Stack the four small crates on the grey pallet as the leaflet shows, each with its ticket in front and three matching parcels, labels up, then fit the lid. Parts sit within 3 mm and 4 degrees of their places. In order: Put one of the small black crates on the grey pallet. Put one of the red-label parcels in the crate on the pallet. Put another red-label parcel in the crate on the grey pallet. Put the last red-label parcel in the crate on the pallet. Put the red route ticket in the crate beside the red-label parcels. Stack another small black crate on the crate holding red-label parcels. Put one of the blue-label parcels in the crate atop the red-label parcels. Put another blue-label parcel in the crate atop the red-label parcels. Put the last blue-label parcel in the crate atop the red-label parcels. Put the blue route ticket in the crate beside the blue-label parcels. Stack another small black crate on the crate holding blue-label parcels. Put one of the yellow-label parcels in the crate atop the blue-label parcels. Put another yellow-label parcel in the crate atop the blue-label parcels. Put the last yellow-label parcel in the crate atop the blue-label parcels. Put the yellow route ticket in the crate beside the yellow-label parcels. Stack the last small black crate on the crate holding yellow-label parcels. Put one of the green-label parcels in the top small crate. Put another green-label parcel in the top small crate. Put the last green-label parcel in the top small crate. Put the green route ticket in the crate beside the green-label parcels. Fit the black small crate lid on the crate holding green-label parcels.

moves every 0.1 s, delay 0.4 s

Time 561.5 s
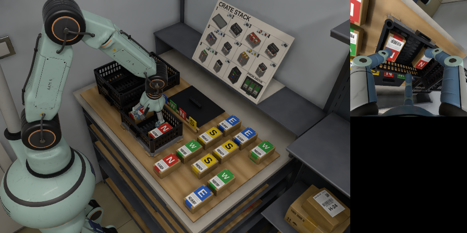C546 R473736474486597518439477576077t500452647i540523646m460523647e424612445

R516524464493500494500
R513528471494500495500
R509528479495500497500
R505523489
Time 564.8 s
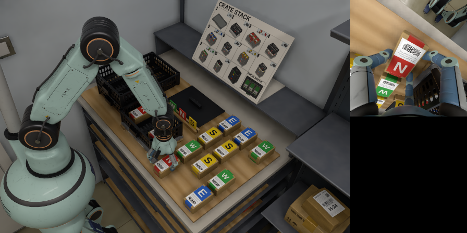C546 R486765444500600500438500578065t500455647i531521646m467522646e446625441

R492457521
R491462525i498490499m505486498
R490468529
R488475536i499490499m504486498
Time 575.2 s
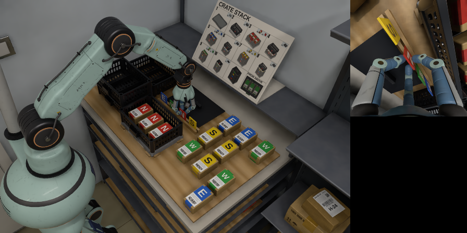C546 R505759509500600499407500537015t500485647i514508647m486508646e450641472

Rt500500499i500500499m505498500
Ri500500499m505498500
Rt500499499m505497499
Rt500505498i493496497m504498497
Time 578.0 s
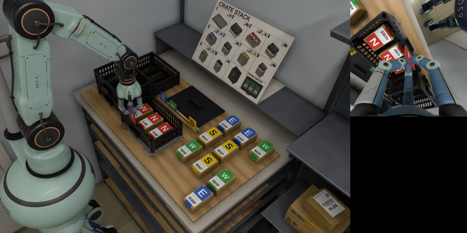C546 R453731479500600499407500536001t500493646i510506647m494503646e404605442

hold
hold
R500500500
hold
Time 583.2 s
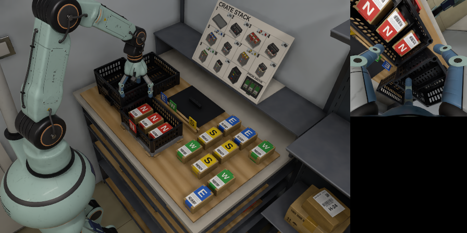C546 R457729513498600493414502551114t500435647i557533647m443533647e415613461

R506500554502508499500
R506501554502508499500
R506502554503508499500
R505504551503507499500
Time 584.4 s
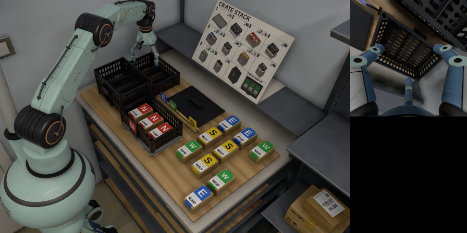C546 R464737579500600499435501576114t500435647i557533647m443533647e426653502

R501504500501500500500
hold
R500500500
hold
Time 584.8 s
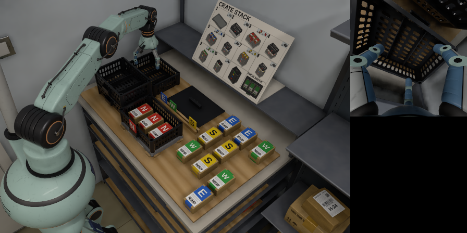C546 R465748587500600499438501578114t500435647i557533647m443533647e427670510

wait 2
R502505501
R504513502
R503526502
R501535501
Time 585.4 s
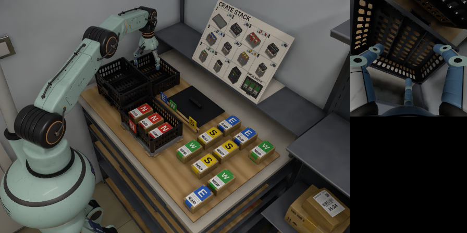C546 R465748587500600500438500578114t500435647i557533647m443533647e427670510

R500536500
R500531500
R500522500
R500513500
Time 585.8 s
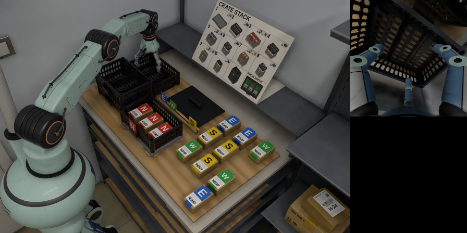C546 R466754587500600500438500578114t500435647i557533647m443533647e428674511

R500506500
hold
hold
hold
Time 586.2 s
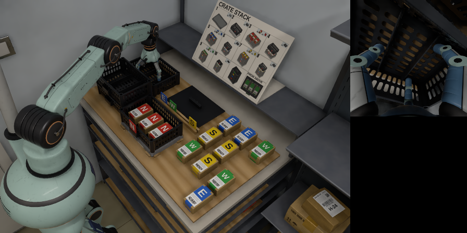C546 R466767587500600500438500578114t500435647i557533647m443533647e429681512

Rt500513500i491494500m511494500
hold
Rt500508500i491494500m511494500
Rt500495500i491494500m498500500
Rt500498500i498498500m502497500
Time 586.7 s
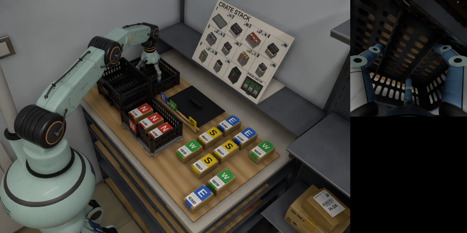C546 R466769587500600500438500578114t500435647i557533647m443533647e429682512

Rt500504500i495496500m507494500
Rt500511500i490493499m515491499
Rt500512500i488492499m514491499
R500498500t500516499i485490498m514490498
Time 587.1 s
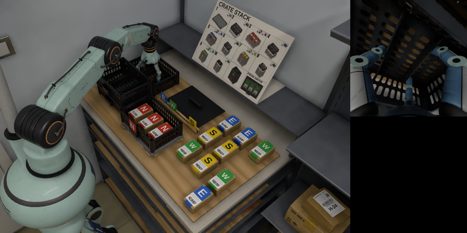C546 R466769587500600500438500578100t500440647i549529647m452530646e429682512

R500494500t500518499i488489498m511489498
R500488500i492490499m509489499
R500481499t500516499i494489499m508487499
R500470499
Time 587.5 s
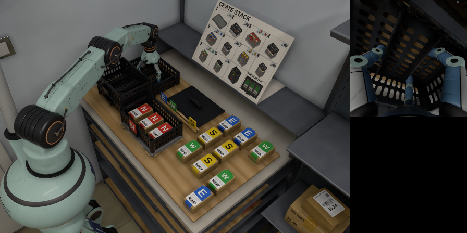C546 R466769587500600500438500578091t500439647i543527647m458527646e429682512

R500458500i495488498m507486498
R499451500
R499448499t500517500i495488499m505486498
R500448497
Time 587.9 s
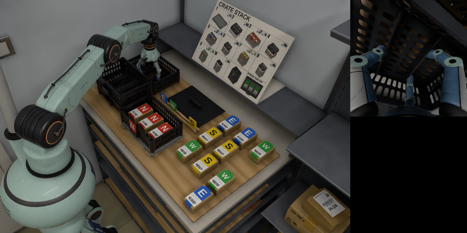C546 R466764587500600500438500578087t500440647i539526646m461527646e429679512

R500452494i496489499
R501458486
R501469474i497489499m504486499
R501478461
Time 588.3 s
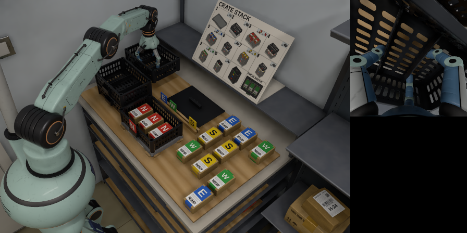C546 R466744587500600500438500578087t500439646i539525646m461526646e428669509

R500485452i498488499
R500490448
R501493447
R501495446
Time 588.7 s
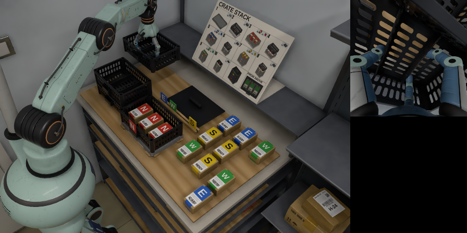C546 R466727581500600500438500578087t500439646i539525646m460525646e427655504

R501495446
R502494446
R502494446
R501495446
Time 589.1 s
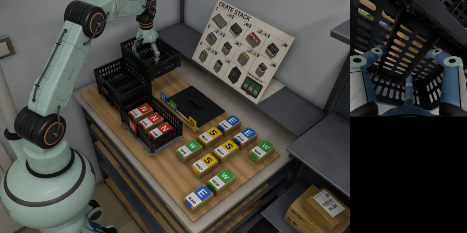C546 R467722560500600501438499578087t500438646i540524646m460525647e424633487

R501495447
R501494447
R501494447
R501498450
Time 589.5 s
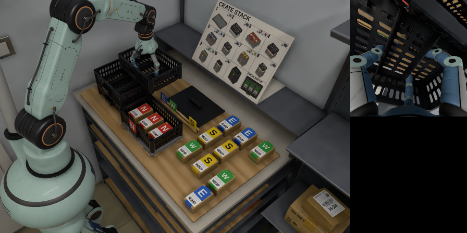C546 R467720536500600501438499578087t500438646i540524646m460525647e421620472

R501504455
R502515465
R501528476
R501538487
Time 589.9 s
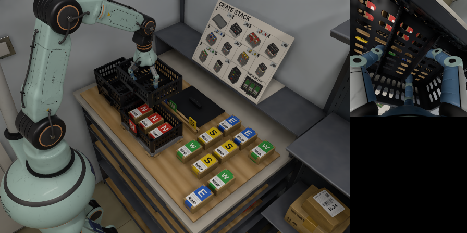C546 R467718513500600501438499578087t500438646i540524646m460525647e415612457

R501542495
R500537499
R500525500
R499514500
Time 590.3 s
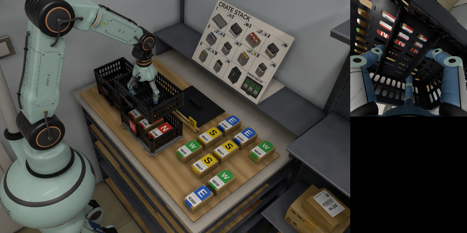C546 R468725497500600501438499578087t500438646i540524646m460525647e414610452

hold
R500500500
hold
hold
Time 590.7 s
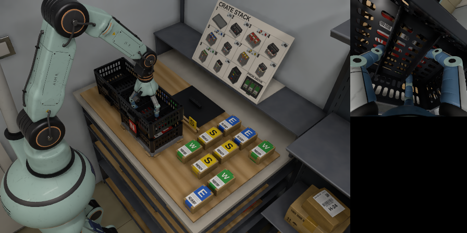C546 R468740496500600500438500578087t500438646i540524646m460525647e422614457

hold
R500501500
R499503501500501501500
R499504501
R499505501i497489499m503487498
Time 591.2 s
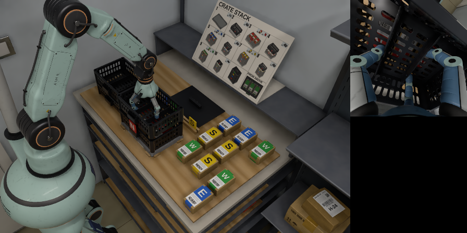C546 R468742496500600500438500578087t500438646i540524646m460525647e422615458

R500505501
R500505500
R500505500
R500504500
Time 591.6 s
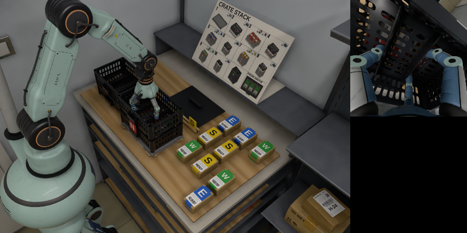C546 R468743496499600500438499579087t500438646i540524646m460525647e423615459

R500501500
hold
hold
R500500500t500513500i496494499m504493499
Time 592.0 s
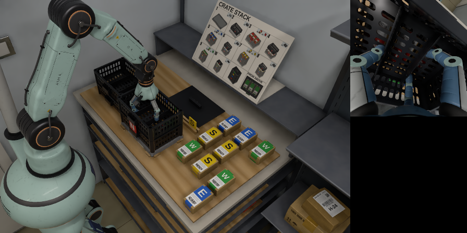C546 R468746496499600500438499579087t500438646i539524646m460525646e424616460

Rt500504500i499498500m501497500
Rt500499500i501501500m499501500
Rt500497500i504501500m497501500
Rt500495500i507503500m494503500
Rt500491500i517508500m483507500
Rt500495500
Rt500502501i509504500m490504500
Rt500507501m498501500
Rt500506500i500499500m501499500
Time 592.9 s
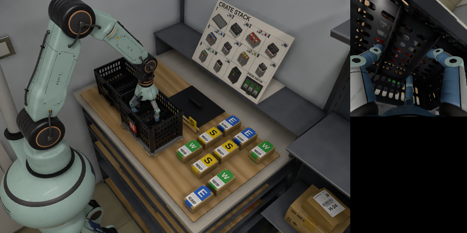C546 R468746496499600500438499579094t500435646i542526646m458527646e425616460

R500499500
R500493500t500501500
R500483500t500501500
R500469500
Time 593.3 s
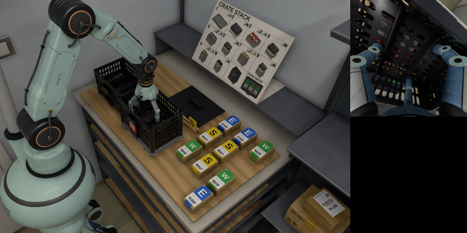C546 R468746496499600500438499579114t500433647i555533647m444533647e425616460

R500459499
R500453498
R502455494
R508463485
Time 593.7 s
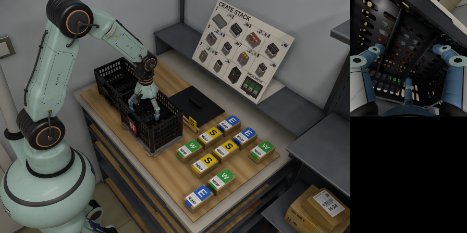C546 R468742496499600500438499579112t500436647i555532647m445532647e423615458

R515474474
R520490466
R522503461
R523511458
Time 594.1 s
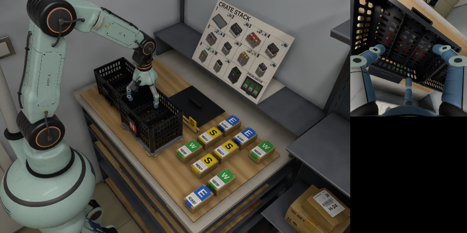C546 R468723495500600500438500579111t500437647i555532647m445532647e414609450

R524514456
R525515455
R525516454
R525517454
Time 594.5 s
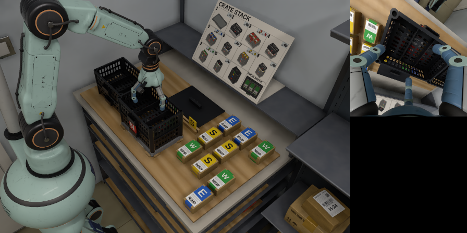C546 R476718481499600501438499579111t500437647i555532647m445532647e413608445

R525519456
R525521456
R525522456
R525522456
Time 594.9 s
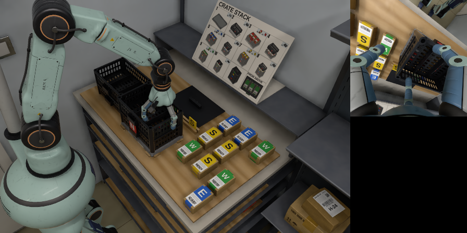C546 R486724462499600501438499579111t500437647i555532647m445532647e419610442

R524523456
R524523457499499498500
R524524457
R524524457
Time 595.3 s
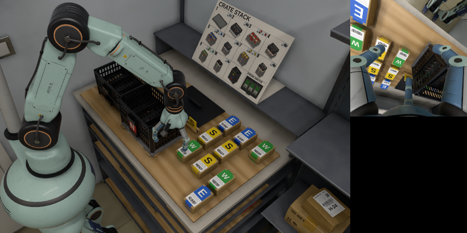C546 R497732443499600501438499579111t500437647i555532647m445532647e431614438

R523524459
R520526464
R515526473
R509522485
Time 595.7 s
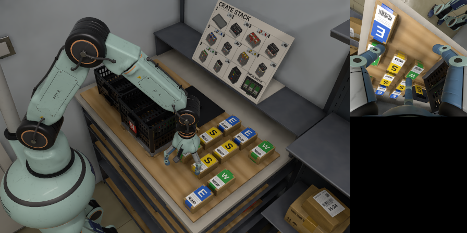C546 R507742424500600500438499578111t500437647i555532647m445532647e443621431

R504516494
R501509498
hold
hold
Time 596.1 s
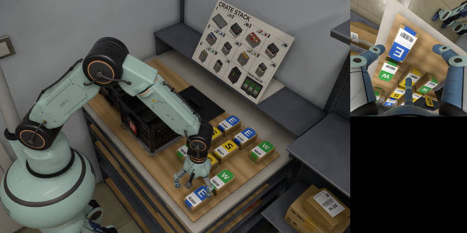C546 R515753408499600500438499578111t500437647i555532647m445532647e453630423

hold
hold
Rt500506500i494496500m506496500
R499502500t500511500i490494500m510494500
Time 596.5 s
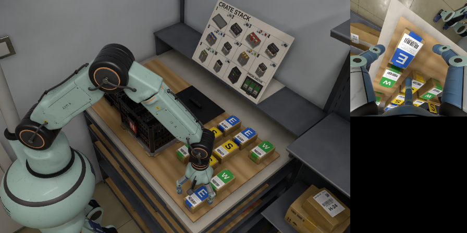C546 R516757407500600500438500578111t500437647i555532647m445532647e456633422

R499504500t500501500i499499500m502499500
R499505499501500500500t500503500i495497500m505497500
R499507499t500504500i496498500m503498500
R498508499t500500501i494497500m506497500
R499509500t500501500i497499500m502499500
R500509500t500502500
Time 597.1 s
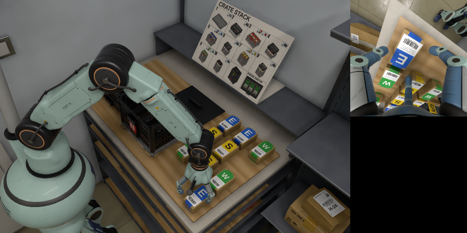C546 R516758407500600500438500578096t500444647i549528647m452528647e456633422

R500508500i495497500m505497500
R500506500i500499500m500501500
R500505500t500503500i495497500m505497500
R500504500t500501500i502501500m498501500
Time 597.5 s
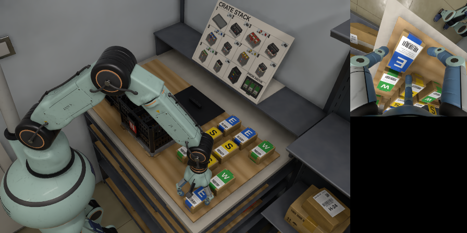C546 R516761407500600500438500578090t500444647i545526647m455526647e458635421

R500503500
R500502500
hold
hold
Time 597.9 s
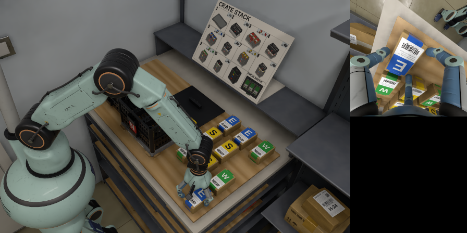C546 R516764407500600500438500578085t500448647i543525647m457525647e459637421

Rt500506500i495497500m505497500
Rt500512500i490494500m510494500
Rt500512500i490494500m510494500
Rt500498500i494496500m510494500
Rt500504499i497497499m503497499
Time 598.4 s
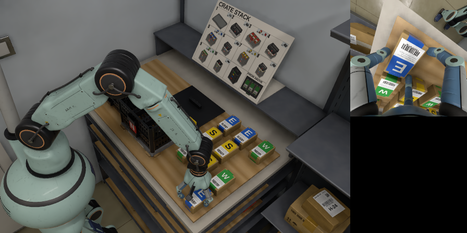C546 R516765407500600500438500578086t500448647i544526647m456526647e459637421

Rt500510498i492493498m507493498
R500499500t500517497i488491497m508492497
R500493500i490491497
R499486502t500518497i490489497m510490497
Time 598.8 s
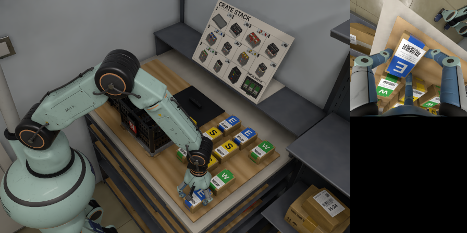C546 R516765406500600500438500578072t500454647i537523647m463523647e459637421

R496477508t500517497i494489498m509488497
R492469516499500499500
R486467527498500499500i497489498m506487497
R483469535498500499500
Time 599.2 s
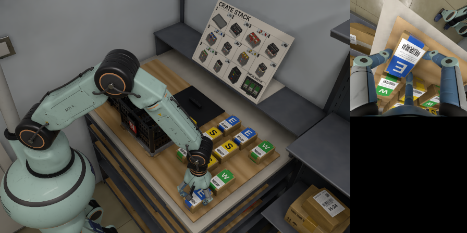C546 R516764407500600500438500578066t500454647i532521646m467522646e459636421

R481470539498500498500m505486497
R481470539498500498500
R481470539498500499500i498489498m504486497
R481470539498500499500
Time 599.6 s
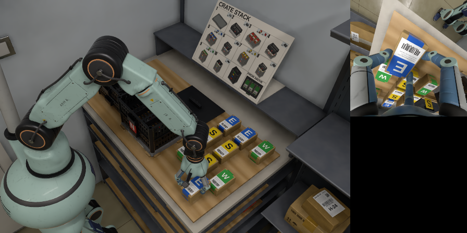C546 R512752413502600499438502578064t500454647i530520646m468522646e451628426

R480470539498500499500
R480469539498499499500i499489499m503486498
R480470540498499499500
R480472541498500499500
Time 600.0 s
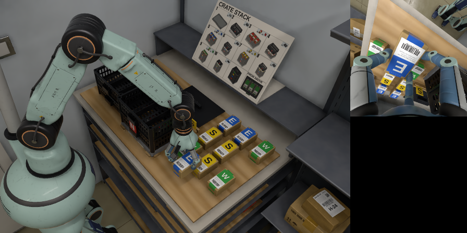C546 R504739430505600496438507578064t500454647i530520646m468521646e437617435

R480472542498500498500
R480473541498500498500
R480475540498500499500i500488498
R481478539498500499500
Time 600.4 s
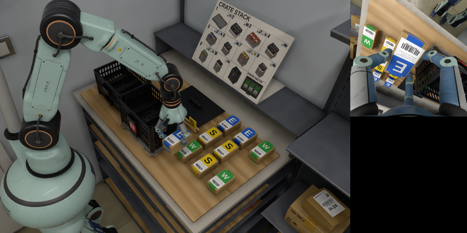C546 R496726447508599492438511577064t500454647i530519646m468520646e423611440

R482488538498500499500
R483501537498500499500
R486517530498500499500
R490530522
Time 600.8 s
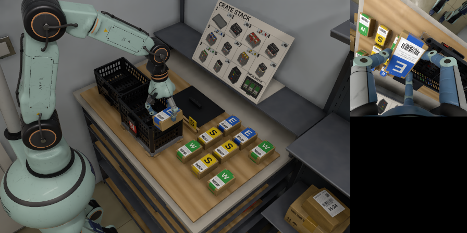C546 R487714465511599488438516577064t500453647i530519646m468520646e412607442

R495539511500500500500
R499540503
R500531500
R500520499
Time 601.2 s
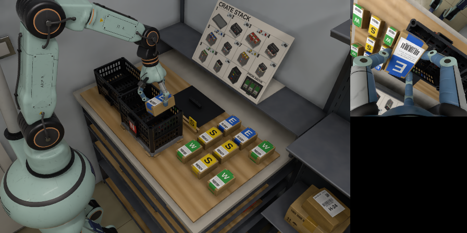C546 R480714480513598484439520576064t500453647i531519646m468520646e411608446

R500509500
R500502500
hold
hold
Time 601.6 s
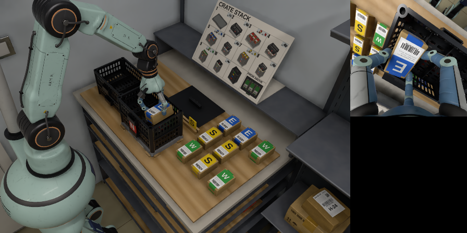C546 R478730483513598484439521576064t500453647i531519646m468520646e418611453

hold
R500504500499501500500
R501509499498502499500
R501514500498502499500
R500516500
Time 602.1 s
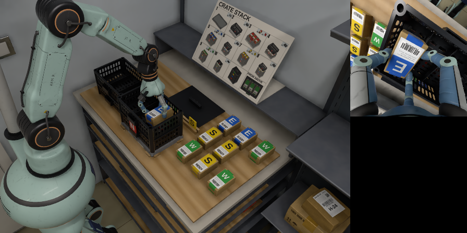C546 R478732483513598484439520576064t500453647i531519646m468520646e419612454

R500513500
R500509500
R500504500
hold
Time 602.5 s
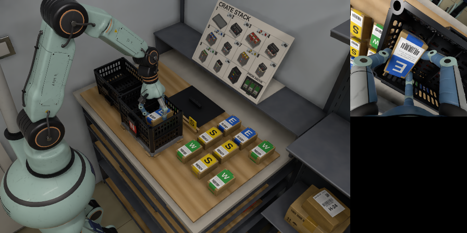C546 R479737483513597482441522577064t500453647i531519646m468520646e421613456

hold
Rt500514497i500493499m503491498
Rt500505500i500497500m501497500
Rt500499500i501501500m499501500
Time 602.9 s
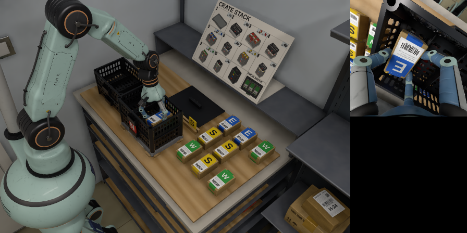C546 R479740483513597482441522577064t500453647i531518646m468520646e423615457

Rt500497500i503502500m497502500
Rt500497500i504502500m496502500
Rm497501500
hold
R500498499495499496500t500502500i505502500m496502500
R501495497491499493500t500504500i506503501m495502501
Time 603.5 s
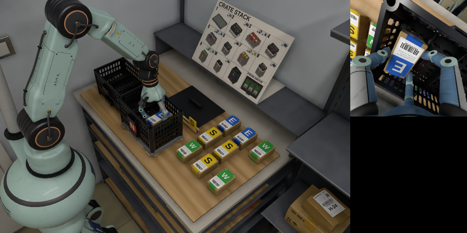C546 R479740483513597482441522577069t500450647i532520646m467521646e423615457

R501494497490499492500
R501494498491499493500
R501493499494499495500i501500500m499500500
R501489499
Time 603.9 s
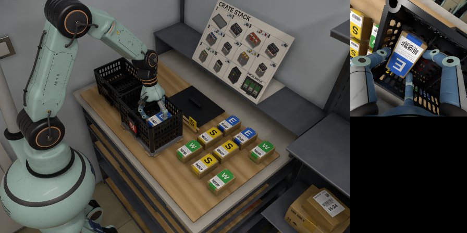C546 R479739482517596478441528576074t500449647i536522646m463523646e423615458

R500481499
R500474500
R500470500
R499471500i501500500
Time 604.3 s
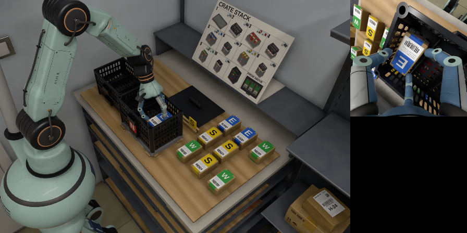C546 R479736481525591468443541571078t500452647i540524647m460524647e421615460

R500479500
R500487500
R500495500t500501499
R500498500
